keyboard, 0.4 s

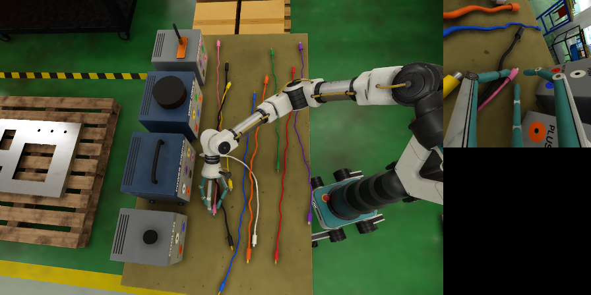R -168 1064 102, -9 60 -80, -90 -40 -20, 34, tips 0 -24 199, 20 11 200, -20 11 199. Base. Camera 1089, -11 94 32, 99 12 0

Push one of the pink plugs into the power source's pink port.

> d5 f5
